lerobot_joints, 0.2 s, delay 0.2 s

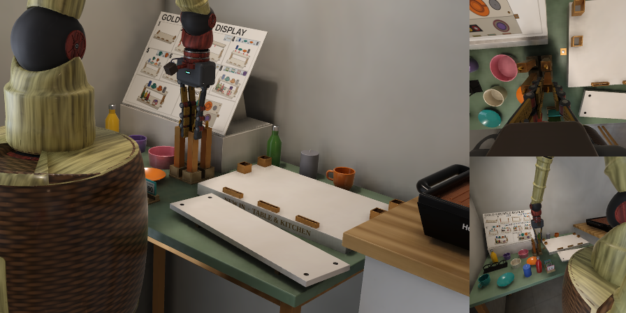R joints 0 20 32 97 1 32 16, 565 0 108, 0 0 -100, -30 -96 0, 19. Torso joints 260. Base. Camera -961 -854 635, 85 41 -32, 45 -89 5
{"j1.pos": 0.3, "j2.pos": 20.0, "j3.pos": 31.5, "j4.pos": 96.6, "j5.pos": 0.6, "j6.pos": 31.8, "j7.pos": 16.4, "grip.pos": 14, "t1.pos": 259.9, "forward.pos": 0.0, "left.pos": 0.0, "turn_left.pos": 0.0}

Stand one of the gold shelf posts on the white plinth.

{"j1.pos": 0.5, "j2.pos": 17.2, "j3.pos": 30.2, "j4.pos": 97.6, "j5.pos": 0.5, "j6.pos": 34.9, "j7.pos": 16.2, "grip.pos": 7, "t1.pos": 259.9, "forward.pos": 0.0, "left.pos": 0.0, "turn_left.pos": 0.0}
